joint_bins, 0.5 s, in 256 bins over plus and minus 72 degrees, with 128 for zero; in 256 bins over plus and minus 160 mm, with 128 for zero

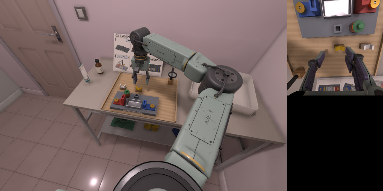R joints 26 97 -86 88 -83 95 -117, 756 179 92, -1 0 -100, 0 100 0, 57. Torso joints 545. Camera 232 21 567, 65 18 -74, 26 -96 0

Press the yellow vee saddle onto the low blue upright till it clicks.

125 125 125 127 125 125 125 122 128
